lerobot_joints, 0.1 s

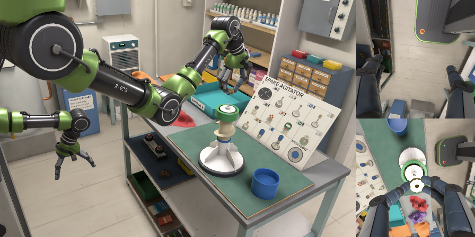R joints -16 46 81 -12 -92 -164, 703 -62 1217, -6 1 -100, -100 7 6, 20, tips 0 -18 144, 12 19 146, -12 19 146. L joints 0 -39 116 0 -111 0, 151 218 844, 10 0 -99, -99 0 -10, 126, tips 0 75 145, 12 -74 147, -12 -74 147. Torso joints 760. Base. Camera 33 -791 1645, 45 74 -50, 86 -51 3
{"right_j1.pos": -16.3, "right_j2.pos": 45.9, "right_j3.pos": 81.2, "right_j4.pos": -11.8, "right_j5.pos": -92.4, "right_j6.pos": -163.9, "right_grip.pos": 16, "right_thumb_x.pos": 0.0, "right_thumb_y.pos": -18.3, "right_thumb_z.pos": 144.1, "right_index_x.pos": 11.5, "right_index_y.pos": 18.7, "right_index_z.pos": 145.6, "right_middle_x.pos": -11.5, "right_middle_y.pos": 19.5, "right_middle_z.pos": 145.5, "left_j1.pos": -0.2, "left_j2.pos": -38.9, "left_j3.pos": 116.0, "left_j4.pos": 0.1, "left_j5.pos": -111.1, "left_j6.pos": 0.2, "left_grip.pos": 100, "left_thumb_x.pos": 0.0, "left_thumb_y.pos": 75.2, "left_thumb_z.pos": 145.4, "left_index_x.pos": 11.5, "left_index_y.pos": -74.1, "left_index_z.pos": 146.5, "left_middle_x.pos": -11.5, "left_middle_y.pos": -74.1, "left_middle_z.pos": 146.5, "t1.pos": 759.9, "forward.pos": 0.0, "left.pos": 0.0, "turn_left.pos": 0.0}

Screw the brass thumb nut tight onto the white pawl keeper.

{"right_j1.pos": -16.3, "right_j2.pos": 45.9, "right_j3.pos": 81.2, "right_j4.pos": -11.9, "right_j5.pos": -92.5, "right_j6.pos": -163.9, "right_grip.pos": 4, "right_thumb_x.pos": 0.0, "right_thumb_y.pos": -10.9, "right_thumb_z.pos": 141.7, "right_index_x.pos": 11.5, "right_index_y.pos": 12.1, "right_index_z.pos": 143.7, "right_middle_x.pos": -11.5, "right_middle_y.pos": 13.3, "right_middle_z.pos": 143.8, "left_j1.pos": -0.1, "left_j2.pos": -38.9, "left_j3.pos": 116.0, "left_j4.pos": 0.1, "left_j5.pos": -111.2, "left_j6.pos": 0.1, "left_grip.pos": 100, "left_thumb_x.pos": 0.0, "left_thumb_y.pos": 75.2, "left_thumb_z.pos": 145.4, "left_index_x.pos": 11.5, "left_index_y.pos": -74.1, "left_index_z.pos": 146.5, "left_middle_x.pos": -11.5, "left_middle_y.pos": -74.1, "left_middle_z.pos": 146.5, "t1.pos": 759.9, "forward.pos": -0.2, "left.pos": -0.5, "turn_left.pos": 0.0}
